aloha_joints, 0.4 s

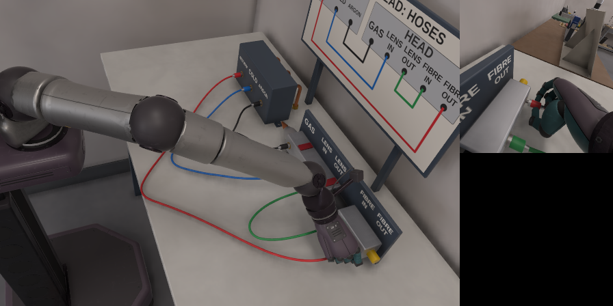R joints 47 77 36 49 93 -42 -71, 685 -454 44, 36 0 -93, 2 -100 0, 3, tips 18 34 106, 20 58 108, 7 45 62, -10 43 56, -22 42 51. Torso joints 745. Base. Camera 190 -749 874, 30 60 -74, 93 -36 9
[0.817, 1.342, 0.625, 0.859, 1.629, -0.725, -1.235, 0.03, 0.018, 0.034, 0.106, 0.020, 0.058, 0.108, 0.007, 0.045, 0.062, -0.010, 0.043, 0.056, -0.022, 0.042, 0.051, 0.745, 0.000, 0.000, 0.000]

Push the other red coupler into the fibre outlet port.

[0.756, 1.381, 0.627, 0.763, 1.650, -0.799, -1.209, 0.00, 0.019, 0.051, 0.096, 0.022, 0.041, 0.097, 0.007, 0.045, 0.062, -0.010, 0.043, 0.056, -0.021, 0.042, 0.051, 0.745, 0.000, 0.000, 0.000]
